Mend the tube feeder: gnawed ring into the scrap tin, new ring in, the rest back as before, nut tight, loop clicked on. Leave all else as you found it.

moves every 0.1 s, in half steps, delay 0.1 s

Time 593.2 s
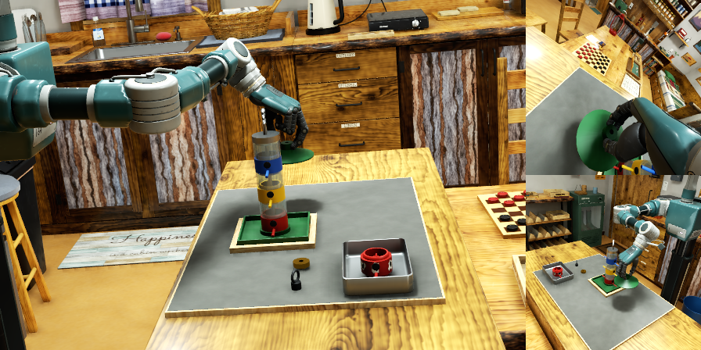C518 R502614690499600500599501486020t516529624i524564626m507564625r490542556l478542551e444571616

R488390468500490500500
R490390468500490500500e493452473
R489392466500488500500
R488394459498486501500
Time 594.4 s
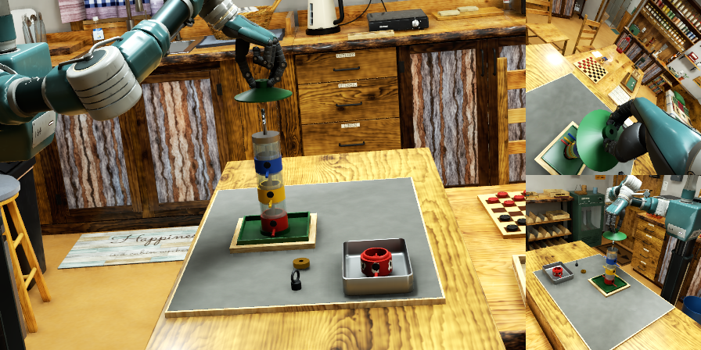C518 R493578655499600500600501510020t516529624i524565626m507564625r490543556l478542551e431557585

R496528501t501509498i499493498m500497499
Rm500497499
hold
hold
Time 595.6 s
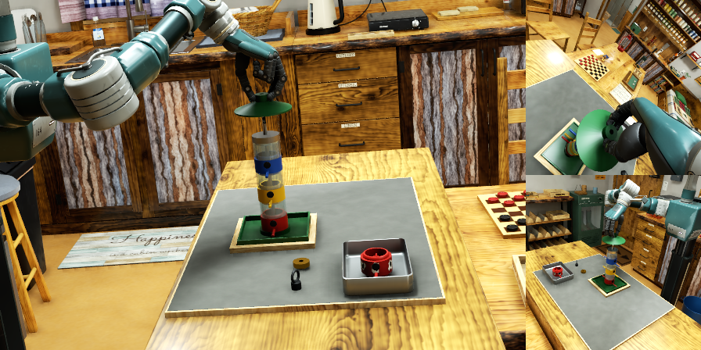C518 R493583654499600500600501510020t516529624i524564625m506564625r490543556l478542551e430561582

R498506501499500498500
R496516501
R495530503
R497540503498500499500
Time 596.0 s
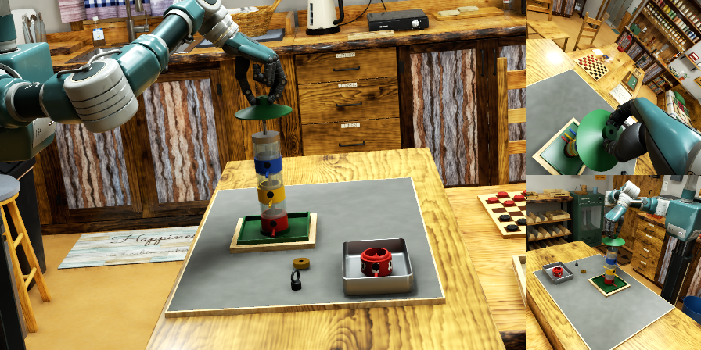C518 R493586654500600499600500510020t516529624i524564625m506564625r490543556l478542551e430562582

R497546503
R497544503
R498532501e499528496
R497522503e501524498
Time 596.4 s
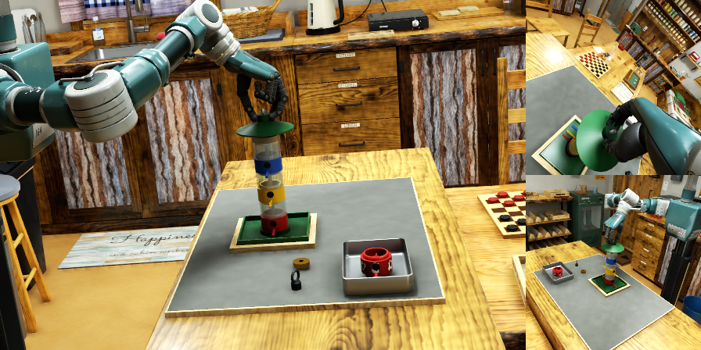C518 R493595654500600499600500510020t516529624i524564625m506564625r490543556l478542551e429567581

R497516503e499514498
R497514503
R499506502
hold
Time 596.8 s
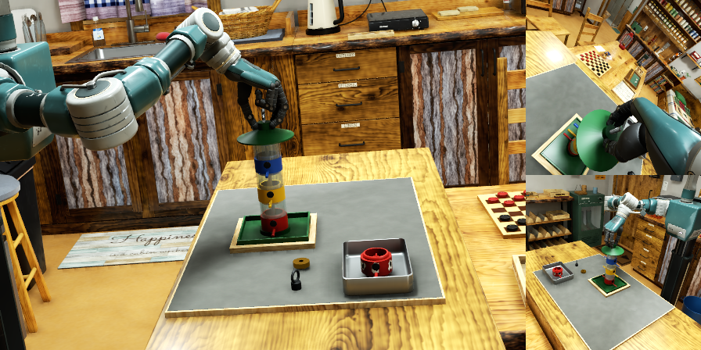C518 R493598654500600499600500510020t515529624i524564625m506564625r490543556l478542551e429569581

hold
R497502503t502510497
Rt502512497i498492498m500496499
Rt503513497
Rt502514496m500495498
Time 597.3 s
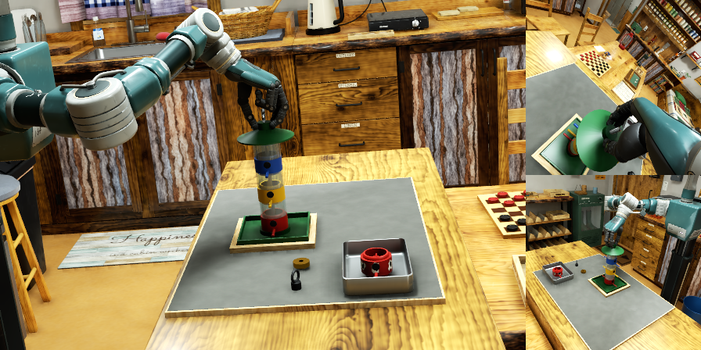C518 R493598654500600499600500510020t516529624i524564626m506563625r490543556l478542551e429569581

Ri499491497
hold
Rt501507499i499496499m500498500
Rt501500500i499500500m500500501
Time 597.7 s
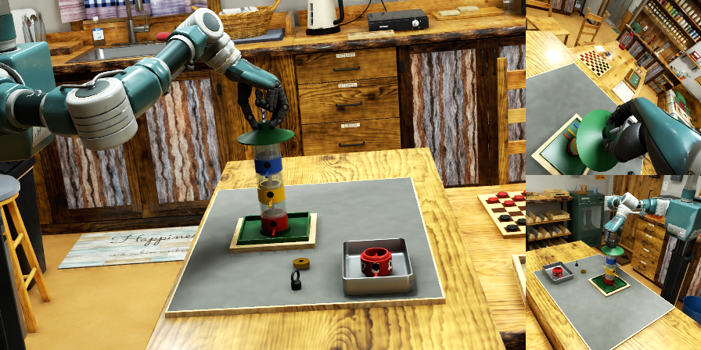C518 R493598654500600499600500510022t516528624i523565626m506563625r490543556l478542551e429569581

Rt500499500i500501500m500501500
Rt500499500i500502500m500502500
Rt500498500i500502500m500503500
Rt500498500i500503500m500504500
Rt500496500i500504500m500505500
Rt500498500i500503500m500505500
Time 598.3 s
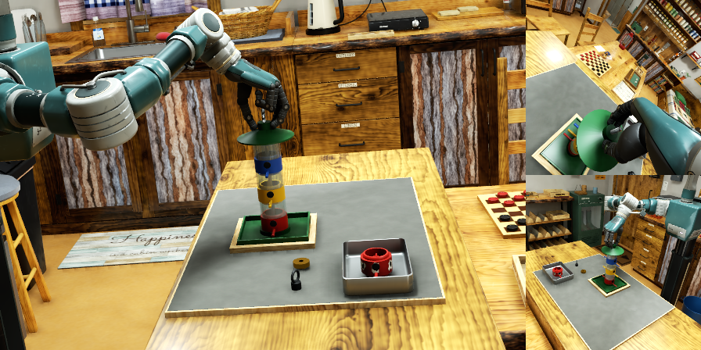C518 R492598654500600499600500510027t516525624i524568626m506567624r490543556l478542551e429569581

hold
Rm500501501r500498503l500499501
R498490501t500497500i500503500m500503501r500499503l501498505
R498472501t499497500r500498506l500499504
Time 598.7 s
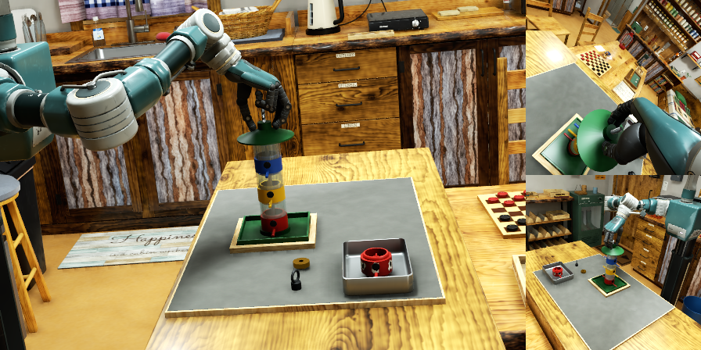C518 R492598654500600499600500510032t516524624i523571626m507571625r490542557l478541552e429569581

R499452502r500500504l500499503
R497436503r500500502l500500502
R498442499t500499500r500500502
R501464488r500500502l501500502
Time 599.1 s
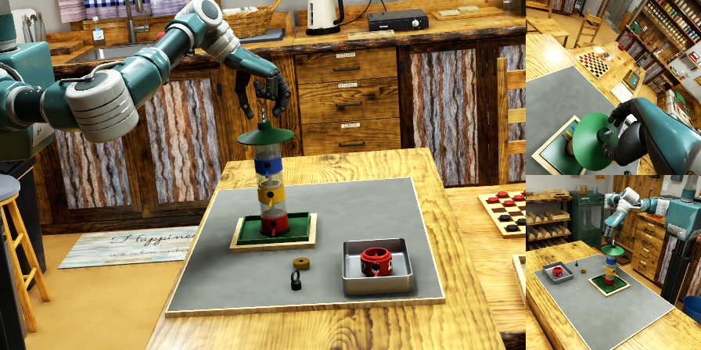C518 R493588654500600499600500510037t515521624i524573626m507573625r490541562l478540556e430563582

R508500469r500500502
R512532447r500500502l500500502
R516556432l500500502
R518570426
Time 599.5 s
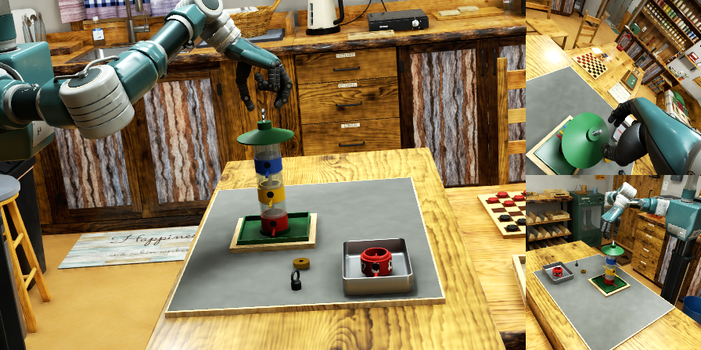C518 R495590646500600499600500510038t515520624i524573626m507573625r490541565l478539558e426566576

R519576424r500499501
R519578424502498501500
R518580426
R519582429
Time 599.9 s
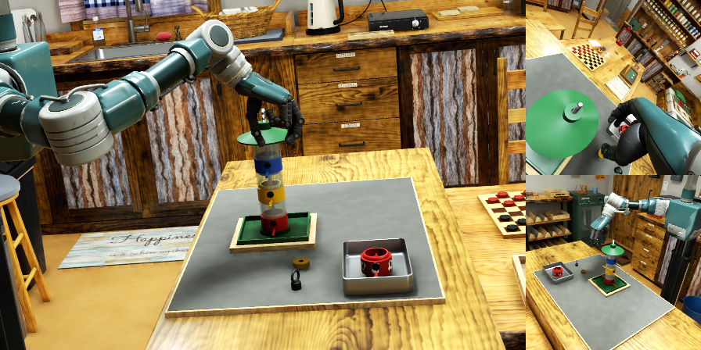C518 R499605630499600500599501511038t515520624i524573626m507573625r490540566l478539560e418574567

R518586432
R516590440
R512598449
R509602459
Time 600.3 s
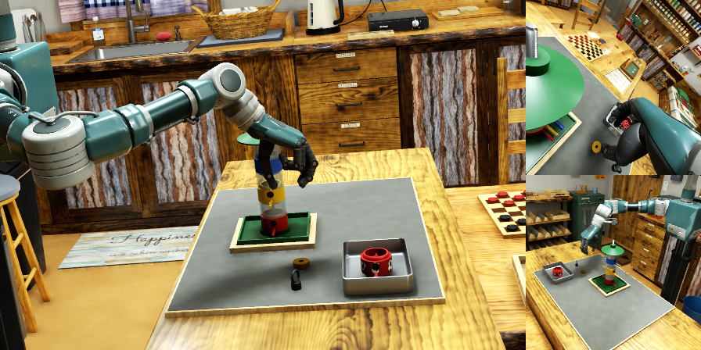C518 R503623617499600500599501511038t515520624i524573626m507573625r490540566l478539560e412582564

R506604469
R503600480
R501586488
R499562496
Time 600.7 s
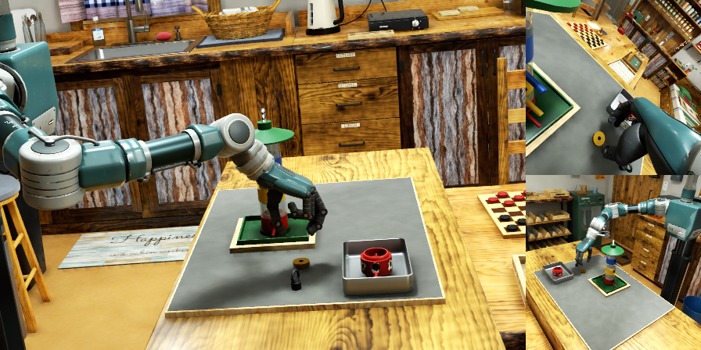C518 R504644611499600500599501511038t515520624i524573626m507573625r490540566l478539560e410589564

R499538502
hold
R499502504
hold
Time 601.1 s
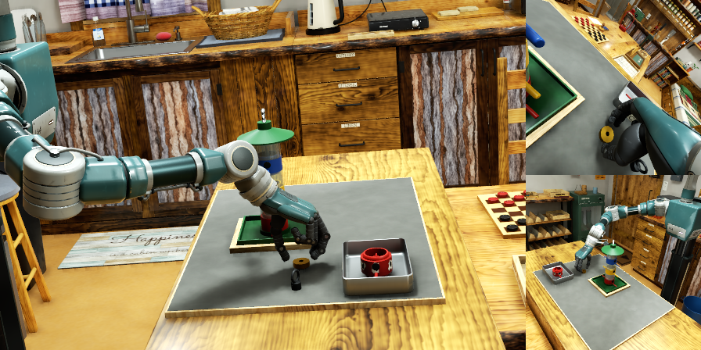C518 R505651610499600500599501511038t515520624i524573626m507573625r490540566l478539560e410591564

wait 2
R499506502
R500516500t500503500i500497500m500497500
R500522500t500505500i500494500m500495500
R499518502500502500500t500505500m500495500
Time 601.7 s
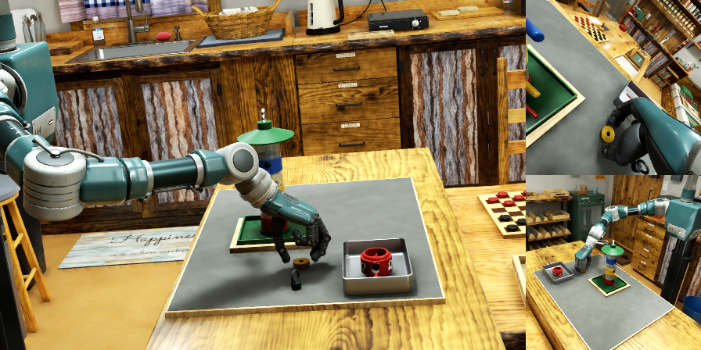C518 R505653610499600500599501511035t515522624i524572626m507572625r490540566l478539560e410592565

R499510504t500505500i500494500m500495500
R498502501500500500500t500504500i500495500m500495500
Rt500503499i500498499m500499499
Rt501508498i499496498m500497498r500500498l501500498
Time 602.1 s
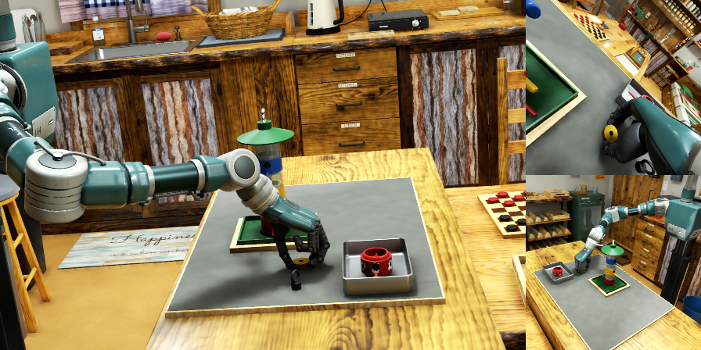C518 R505655610499600500599501510026t515525625i524567626m507567626r490540566l478539560e410593565

Rt501513497i499494498m499495498r500500497
Rt501514496r500500497l501500497
Rt501514496i499493498m500494498r500500497
Rt500512497i499494499m500495498r500500497l501500498
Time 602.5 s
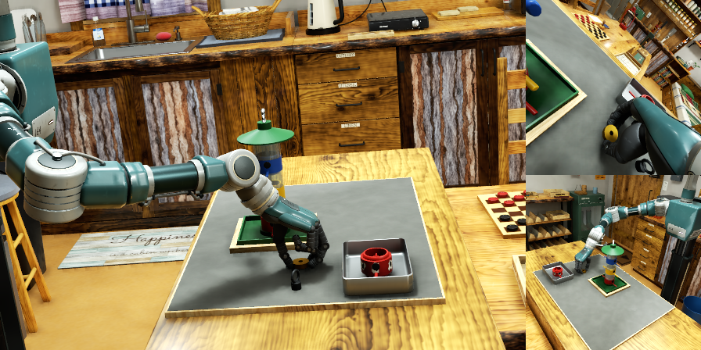C518 R505655610499600500599501510024t516527624i524566625m506566625r490540563l479540557e410593565

Rt500509498i499495499r500500497l500500498
Rm500496499r500500497l500500498
Rl500500498
R497490503r500501497l500501498
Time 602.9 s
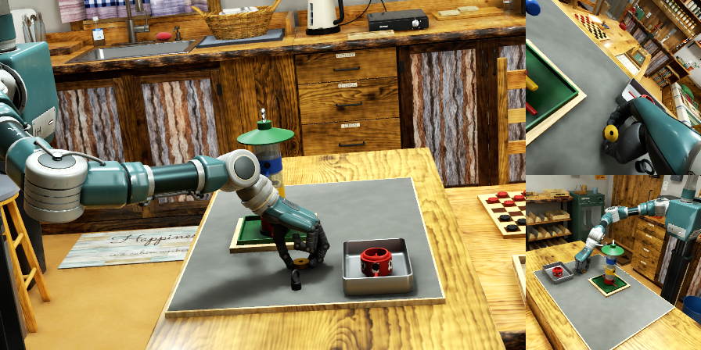C518 R505655610499600500599501510024t515527624i523566625m506566625r490540559l479540554e410593565

R497472503
R497442510500498500500
R495416519500492500500r500501499l500501498
R492398531500486500500
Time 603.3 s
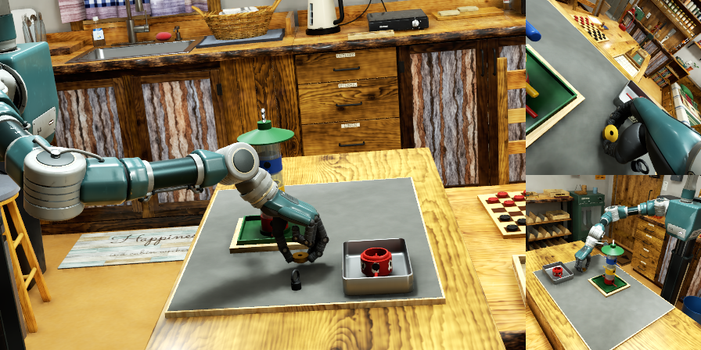C518 R505648611499600500599501511024t515527624i523566625m506566625r490541557l478541552e410589564

R487390540500482500500t500511497i500494498m500494498r499501499
R486388544500482500500t500513497r499501499
R486388544500482500500t501514497i499493499m500493498
R487390546500480500500i499494499r500501500
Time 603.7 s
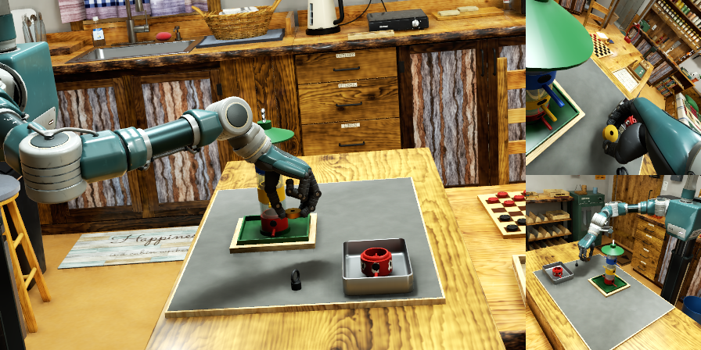C518 R503629617499600500598501521024t515527624i524565625m506566625r490542556l478541551e411583563

R487390548500480500500
R485392554500480500500i499493498m500493497
R482394557500480500500
R480400565499478502500
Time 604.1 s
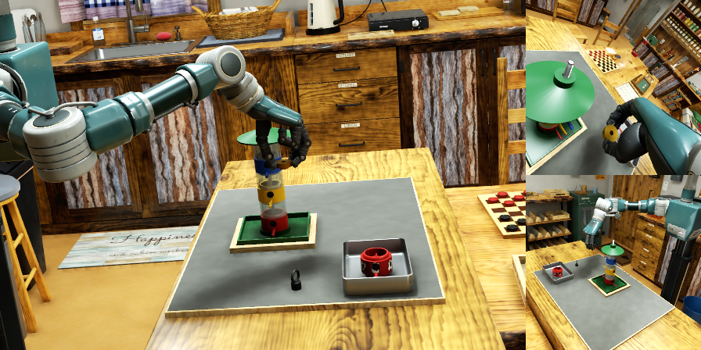C518 R500604628500600500593500536024t515527624i524565625m506566625r490543556l478541551e417573567

R479404571499478502500
R478416581500478500500
R476428587500480500500
R475452582500484500500
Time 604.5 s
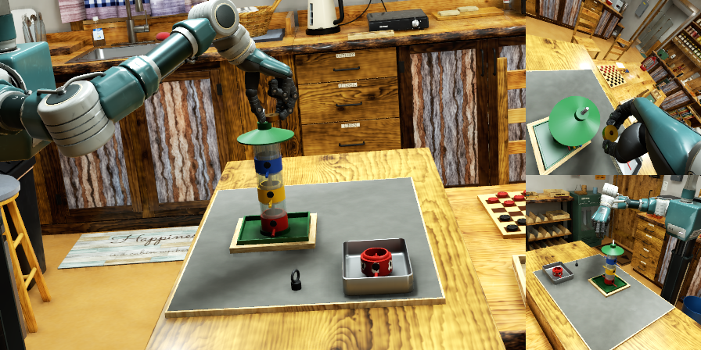C518 R496586642499600500587501550024t515527624i524565625m506566625r490543556l478541551e424565574

R480480567500488500500
R485508546502492501500
R492524523
R496526507500498500500
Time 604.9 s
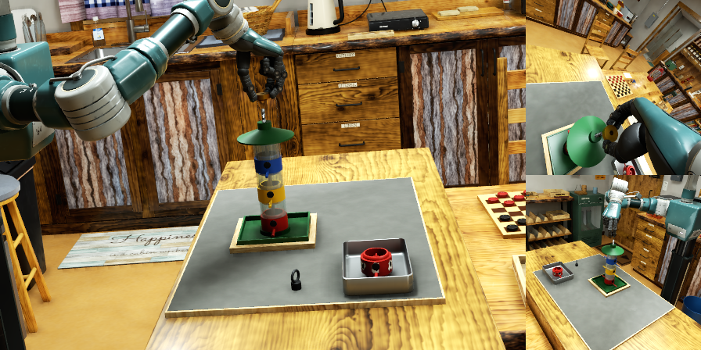C518 R493583654499600500582501557024t515527624i524565625m506566625r490543556l478541551e427565578

hold
Rt501511497i499494498m500495498
Rt501509498i499496499m500496499
hold
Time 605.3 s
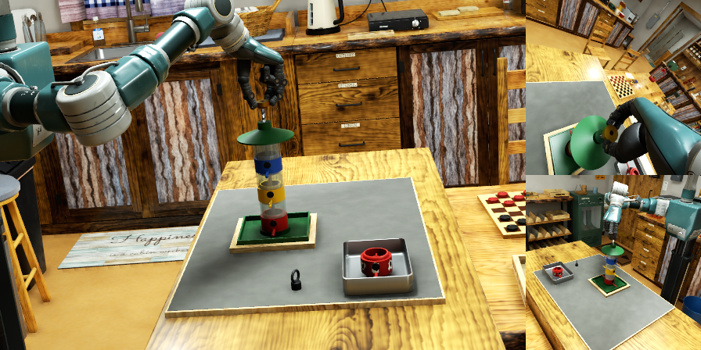C518 R493586654499600500582501557024t515527624i524565625m507566625r490543556l478541551e427566578

hold
hold
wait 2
R498502501499500502500
R498504501
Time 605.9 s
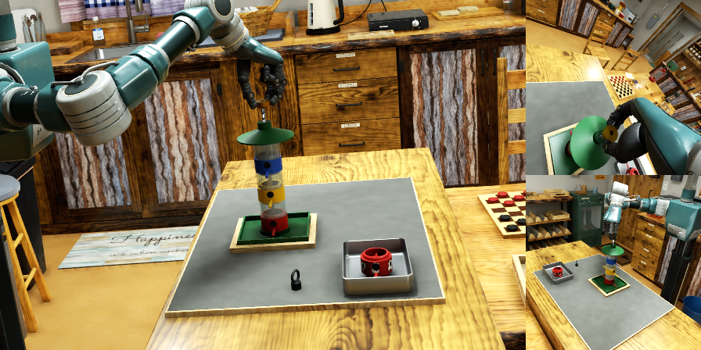C518 R493586654499600500582501557024t515527624i524566625m507567625r490543556l478541551e427566578

R499508504
R499508504
R497510503
R498510501
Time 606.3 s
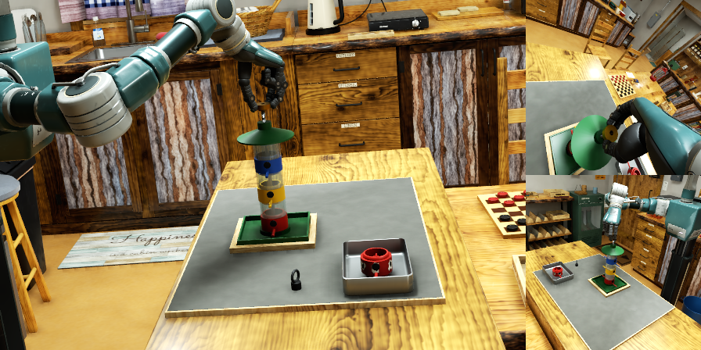C518 R493588654498600500582502557024t515527624i524566625m507567625r490543556l478541551e427566578

R498510501
R497508503
R497510503
R497510503
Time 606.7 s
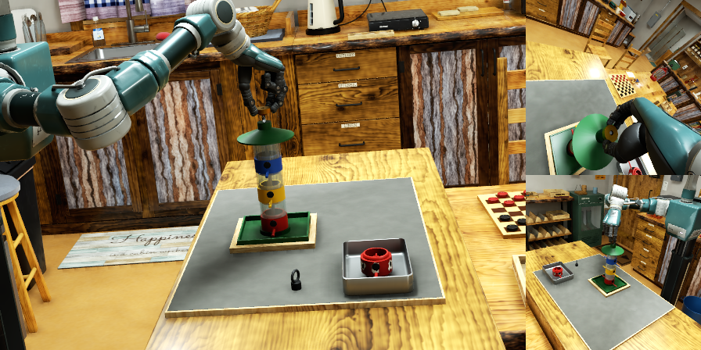C518 R493590654498600500582502557024t515527624i524566625m507567625r490543556l478541551e427568577

R498510501
R498508501
R499508504
R499508504
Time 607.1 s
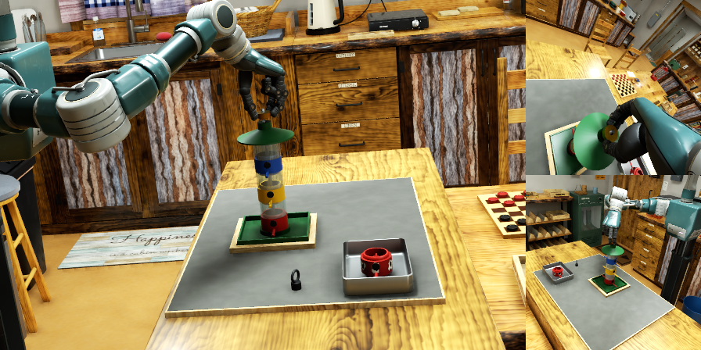C518 R493592654498600500582502557024t516527624i524566626m507567625r490543556l478541551e427569577

hold
R498502501
R498502501499500502500t501512497i499494498m500494498
Rt501513497i499493498
Rt501514496
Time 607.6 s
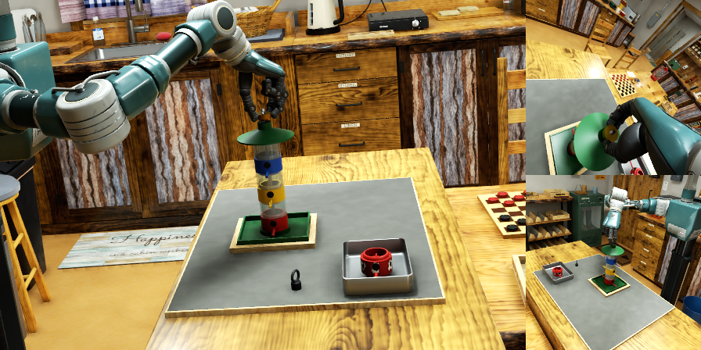C518 R493593654498600500582502557024t516527624i524565625m507566625r490543556l478541551e427569577

R498502501500504500500t501513497
R498502501501524498500t501511497i499494499
R498502501499548496500t501510498i499495499m499495499
R498502501499580498500t501509498
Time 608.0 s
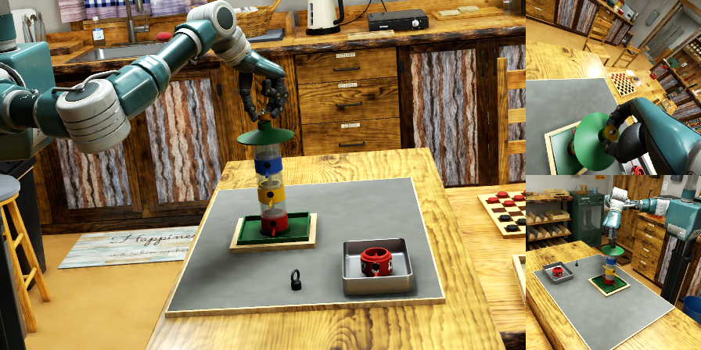C518 R493593654498600501587501548024t516527624i524565625m507566625r490543556l478541551e427568577

R498502501498604499500t500508498i499495499m500496499
R499504502498618501500t500507499i499496499m500497499
R499504502498622499500t500506499l500500501e545462579
R499504504498622499500i499497499r500500501e539438585
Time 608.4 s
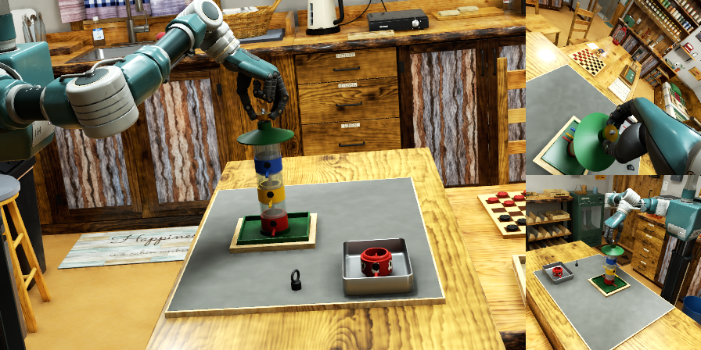C518 R493593654499600500598501480024t515526624i524565625m506566625r490543556l478541551e434562588

R498502501498622501500l501500501e529414591
R498502501498622501500t502507498e520402601
R498502501498622501500t502508498m500496499e512410607
R498500501498620499500i499497499e507426612
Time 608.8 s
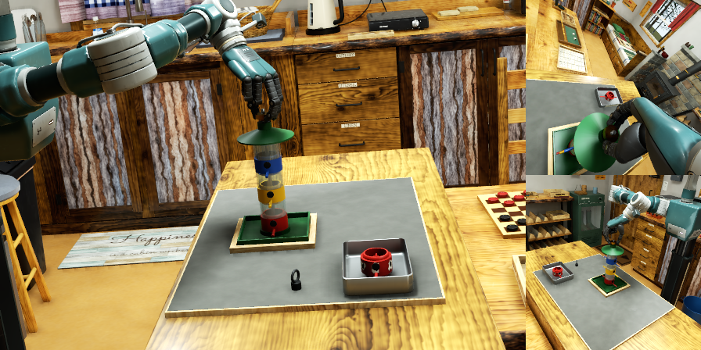C518 R493593654499600500551501414024t515526624i524565625m506566625r490543557l479541552e438544607

R498500501498616499500e502446608
R498500501498596499500t500502500i500499500m500499500e501470589
R498500501500568500500t500499500i500501500m500501500e501482566
R498500501500516500500t500498500i500501500m500501500e494478529
